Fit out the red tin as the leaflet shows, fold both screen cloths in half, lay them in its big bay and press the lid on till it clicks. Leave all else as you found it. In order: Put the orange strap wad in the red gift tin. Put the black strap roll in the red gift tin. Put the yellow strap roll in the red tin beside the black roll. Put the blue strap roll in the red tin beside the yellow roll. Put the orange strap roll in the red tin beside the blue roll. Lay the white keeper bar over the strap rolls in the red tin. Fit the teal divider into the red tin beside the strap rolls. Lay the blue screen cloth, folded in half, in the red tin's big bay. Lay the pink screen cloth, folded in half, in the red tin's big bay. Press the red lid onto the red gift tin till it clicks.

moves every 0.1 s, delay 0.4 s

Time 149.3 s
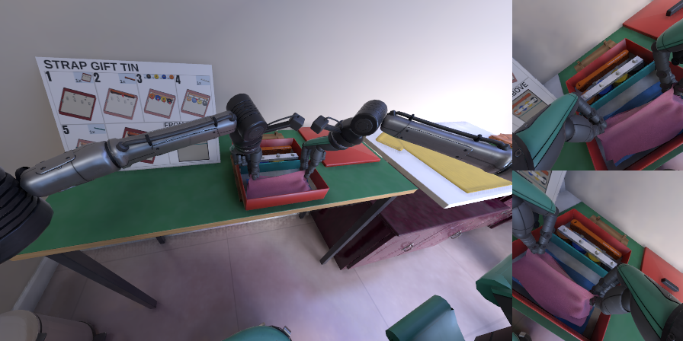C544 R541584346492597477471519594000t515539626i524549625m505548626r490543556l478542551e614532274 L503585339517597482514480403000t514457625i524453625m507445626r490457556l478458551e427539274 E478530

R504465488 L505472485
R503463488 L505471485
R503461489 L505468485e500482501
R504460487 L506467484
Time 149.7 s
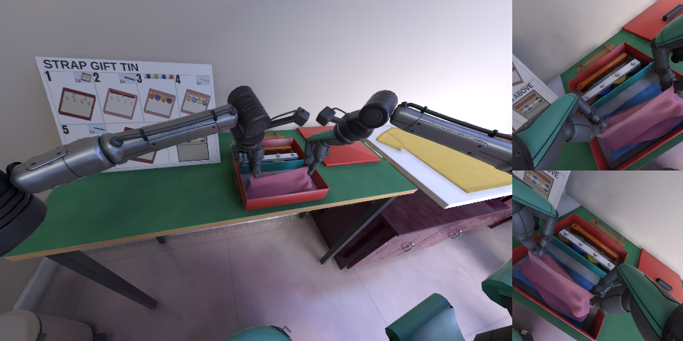C544 R542575343492597478471519594000t515539626i524549625m505548626r490543556l478542551e615531271 L504579336517597483514480403000t514457625i524453625m507444627r490457556l478458552e426536274 E478530

R505464482 L507469480
R507471476 L508475474
R509487469499500500500e508503480 L509488468
R509502465e510507470 L509502466t502489497
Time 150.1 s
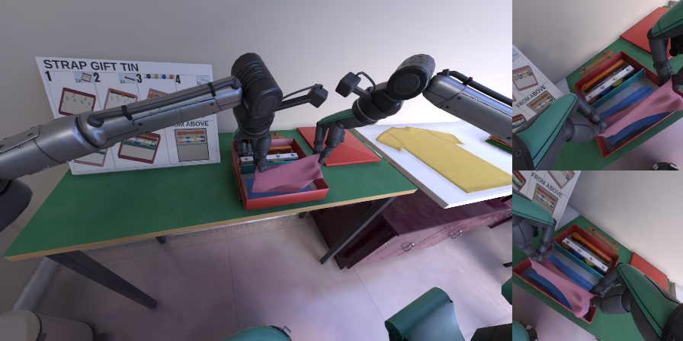C544 R543558337492597478471519594000t515539626i524549625m505548626r490543556l478542551e616530270 L506565329517597483514481403000t514457625i524453625m507444627r490457556l478458552e426529274 E478530

R507516472 L507516473t502490497
R504526483 L504525484
R502526493 L501525494
R500520498 L500520500
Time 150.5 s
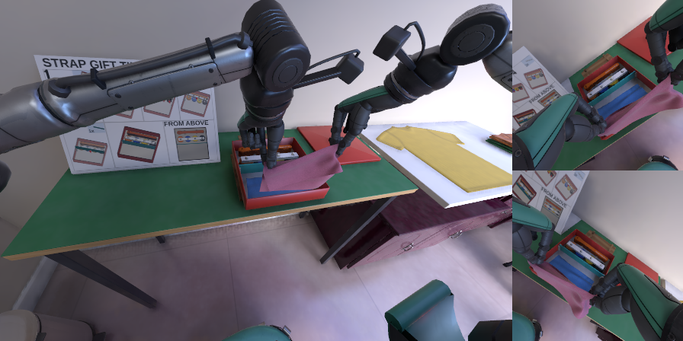C544 R546549328492597478471519594000t515539626i524550625m505548626r490543556l478542551e618530264 L509557319517597483514481403000t514457625i524453625m507444627r490457556l478458552e426526274 E478530

R500510500 L500512501
hold
R500500500
hold
